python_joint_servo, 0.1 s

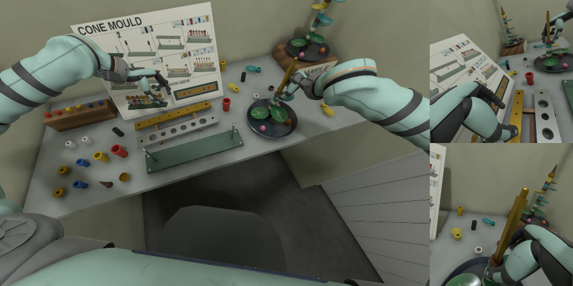R joints 62 64 -43 121 67 -81 116, 562 -148 121, 17 45 -88, 97 -24 7, 18, tips 12 18 104, 12 59 105, 5 37 53. L joints 49 80 -29 114 114 -63 41, 502 222 130, -18 -38 -91, -91 42 0, 21, tips 13 -16 105, 13 -62 105, 5 -37 62. Torso joints 170. Base. Camera 181 10 464, 45 8 -89, 12 -99 -3
right.servo_j([1.079, 1.118, -0.746, 2.118, 1.168, -1.422, 2.016])
right.gripper.move(0.018)
right.move_thumb(0.012, 0.018, 0.104)
right.move_index(0.012, 0.059, 0.105)
right.move_middle(0.005, 0.037, 0.053)
left.servo_j([0.856, 1.398, -0.506, 1.985, 1.986, -1.107, 0.712])
left.gripper.move(0.021)
left.move_thumb(0.013, -0.016, 0.105)
left.move_index(0.013, -0.062, 0.105)
left.move_middle(0.005, -0.037, 0.062)
torso.move(0.170)
base.move(0.000, 0.000, 0.000)

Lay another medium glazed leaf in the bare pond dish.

right.gripper.move(0.020)
right.move_thumb(0.012, 0.016, 0.104)
right.move_index(0.012, 0.061, 0.105)
right.move_middle(0.005, 0.036, 0.060)
left.move_thumb(0.012, -0.016, 0.105)
